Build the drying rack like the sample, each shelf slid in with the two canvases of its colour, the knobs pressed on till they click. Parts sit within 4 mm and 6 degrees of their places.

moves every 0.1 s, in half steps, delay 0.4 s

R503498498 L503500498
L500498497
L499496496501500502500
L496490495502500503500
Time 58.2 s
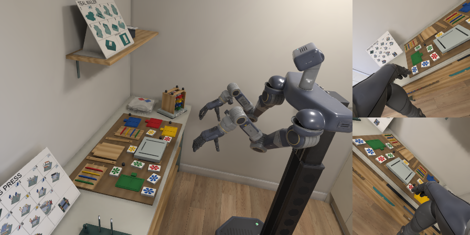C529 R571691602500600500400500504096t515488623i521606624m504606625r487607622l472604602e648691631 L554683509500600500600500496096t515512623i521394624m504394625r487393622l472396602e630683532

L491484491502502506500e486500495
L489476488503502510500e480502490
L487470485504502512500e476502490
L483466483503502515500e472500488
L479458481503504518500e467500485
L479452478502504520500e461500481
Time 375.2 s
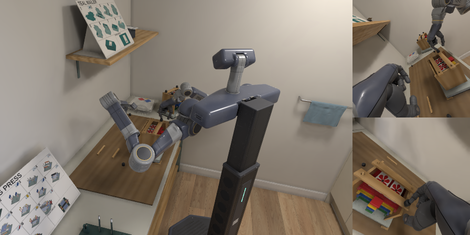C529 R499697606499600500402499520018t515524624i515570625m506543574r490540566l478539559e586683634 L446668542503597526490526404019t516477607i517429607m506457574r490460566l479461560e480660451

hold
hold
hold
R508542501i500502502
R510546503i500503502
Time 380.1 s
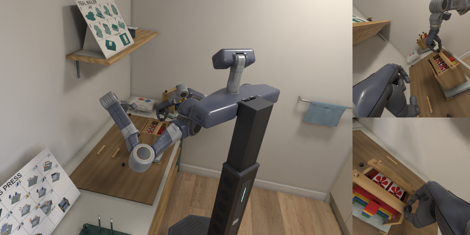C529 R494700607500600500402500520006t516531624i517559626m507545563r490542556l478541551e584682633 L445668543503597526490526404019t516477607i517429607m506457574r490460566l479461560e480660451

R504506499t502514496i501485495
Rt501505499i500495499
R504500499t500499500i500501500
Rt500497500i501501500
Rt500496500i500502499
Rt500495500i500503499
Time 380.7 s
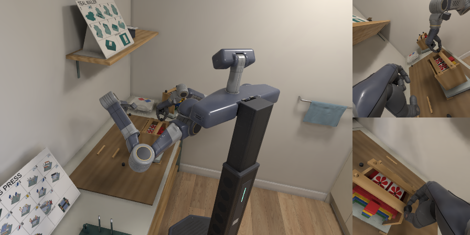C529 R494701607500600500402500520006t516531624i517559626m507545563r490543556l478542551e584683633 L445668543503597526490526404019t516477607i517429607m506457574r490460566l479461560e480660451

Rt500494500i499509499m500499505r500500503l501498502
Rt500497500i499508499m500498507r500499503l501497503
Ri499504500m500498507r500498507l501499505
Ri499500500m500500506r500499503l500500503
Rr500500502l500500502
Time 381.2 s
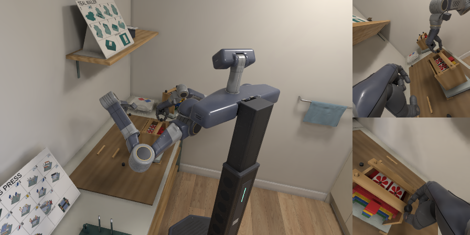C529 R494701607500600500402500520012t515527624i517564626m507545563r490543556l478542551e584683633 L445668543503597526490526404019t516477607i517429607m506457574r490460566l479461560e480660451

Rm500501503r500500502l500500502
hold
Rr500500502l501500502
Rr500500502l501500502
R503496500r500500502
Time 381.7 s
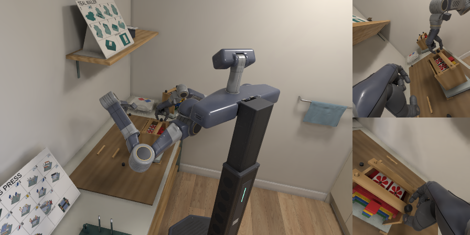C529 R494701606500600500402500520018t515524624i516570625m507543573r490541561l478539556e584683633 L445668543503597526490526404019t516477607i517429607m506457574r490460566l479461560e480660451

R503478500
R504460509r500499501
R512470541
R520496575
R523522592e554512513
R522542595e555518507
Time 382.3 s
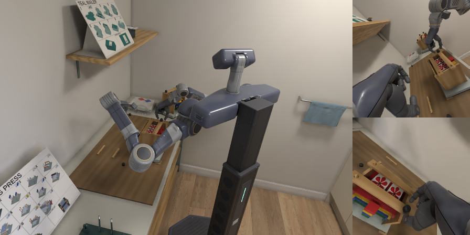C529 R494698607500600500402500520018t515524624i515570625m507543574r490541565l479539559e583682634 L445668543503597526490526404019t516477607i517429607m506457574r490460566l479461560e480660451

R523552592e550524501
R521556591e544526495
R521556591e538522495
R523558590e531516495
R523558590
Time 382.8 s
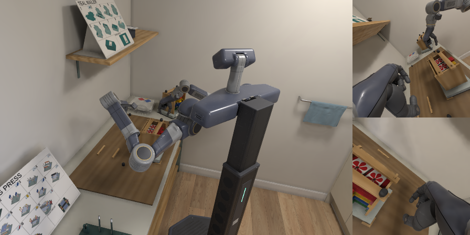C529 R499702628501600500402501520018t515524624i515570625m507543574r490540566l479539559e593682637 L446668543503597526490526404019t516477607i517429607m506457574r490460566l479461560e480660451

R521558591
R520558589
R523556590
R523556590
R520554589
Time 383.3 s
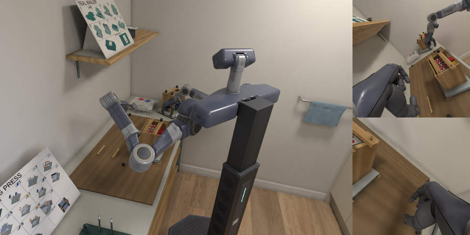C529 R504718653501600500402501520018t515524624i515570625m507543574r490540566l479539559e602688635 L445668543503597526490526404019t516477607i517429607m506457574r490460566l479461560e480660451

R519550580
R517546567
R513540545
R509530526
R504516509
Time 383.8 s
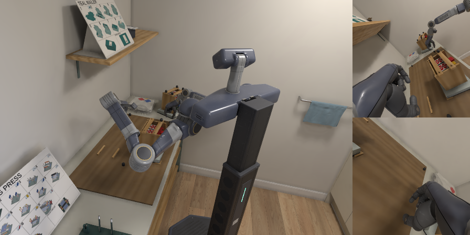C529 R509735680500600500402501520018t515524624i515570625m507543574r490540566l479539559e600688635 L445668543503597526490526404019t516477607i517429607m506457574r490460566l479461560e480660451

hold
hold
hold
R503516500
R504532499
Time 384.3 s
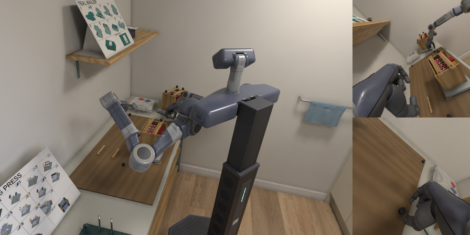C529 R511742687500600500402500520018t515524624i515570625m507543574r490540566l479539559e596687635 L445668543503597526490526404019t516477607i517429607m506457574r490460566l479461560e480660451

R503532498
R503526498t500504500i500496500
R502520499i500495500
R502512499t500504500i500495500
R502504499t500504500i500495500
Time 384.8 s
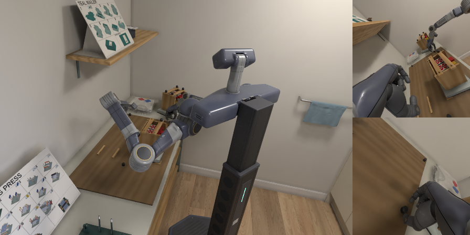C529 R511746687501600500402500520018t515524624i515570625m507543574r490540566l479539559e595688634 L445668543503597526490526404019t516477607i517429607m506457574r490460566l479461560e480660451

Ri500495500
Rt499504500i500495500
Rt499504500i500494500
Rt500504499i500495499
Rt502510497i502489496m500500497r500501498l500500498
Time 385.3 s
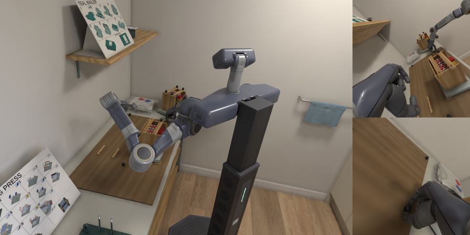C529 R511751687500600500402500520009t516530624i516563626m507543574r490540566l479539559e594689633 L445668543503597526490526404019t516477607i517429607m506457574r490460566l479461560e480660451

Rt502517494i503483493r500500497
R504498499t502518494i503483493m500500497r500500497l501500497
R504490499t502520493i503482493m500500497r500500497
R503482498t502519494m500500497r500500497l501501498e506492508
R502472499m500500497r500500497l500501498e508488511
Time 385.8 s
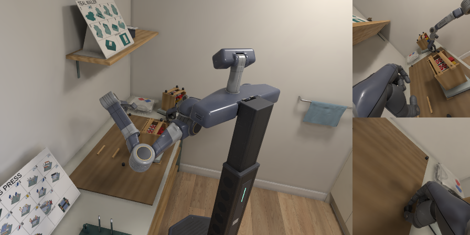C529 R511750687500600500402500520006t515531624i516560625m507544573r490540565l479539558e594689633 L445668543503597526490526404019t516477607i517429607m506457574r490460566l479461560e480660451

R503468500m500500497r500500497l500500498
R503478500m500500497l500500498
Rm500500497r500501497l500501498
hold
Rm500501497l500501498
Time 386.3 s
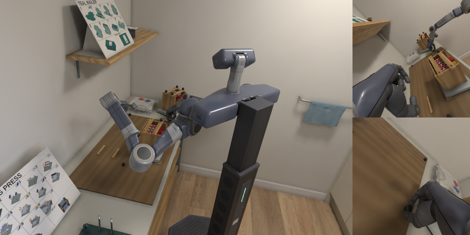C529 R511746687500600500402500520005t515531624i516559625m507544568r490540560l479540555e596688634 L445668543503597526490526404019t516477607i517429607m506457574r490460566l479461560e480660451

hold
R503498498r500501499
R500490490
R494476477
R486460461r499502499
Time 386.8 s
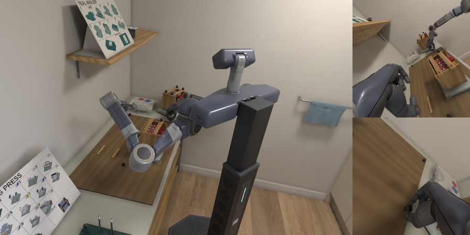C529 R511745687500600500402500520006t515531624i516559625m507545564r490541557l478541552e596687635 L445668543503597526490526404019t516477607i517429607m506457574r490460566l479461560e480660451

R477448440
R470440425
R470436421
R468436419500500503500
R468436419e492486506
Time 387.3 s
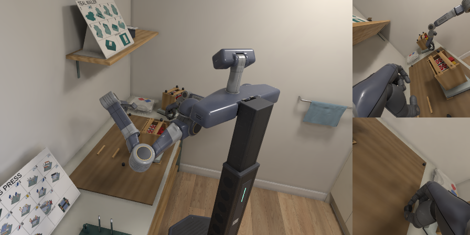C529 R508738681500600500402500520006t515531624i516559625m507545563r490543556l478541551e598688635 L445668543503597526490526404019t516477607i517429607m506457574r490460566l479461560e480660451

R468436419500500500500
R468436419
R467438417
R467438417
R467438417
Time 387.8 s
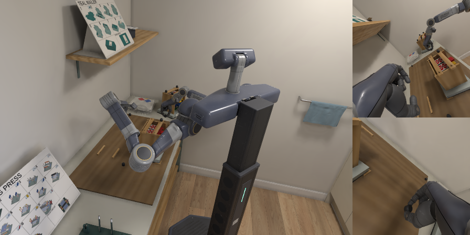C529 R499721659499600501402499520006t515531624i516559625m507545563r489543556l478541551e599687635 L445668543503597526490526404019t516477607i517429607m506457574r490460566l479461560e480660451

R469440416e452468502
R468442415501500502500e450466499
R467446413e443466492
R466454416e441470486
R469464424e445474483
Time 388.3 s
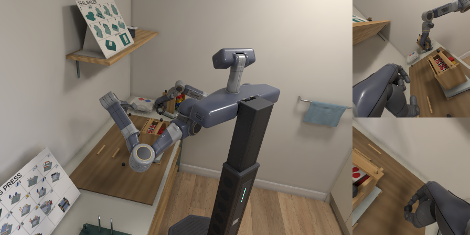C529 R490704636499600501402499520006t515531624i516559625m507545563r489543556l478541551e590682636 L445668543503597526490526404019t516477607i517429607m506457574r490460566l479461560e480660451

R477480438e458484483
R485500456
R494510475
hold
hold
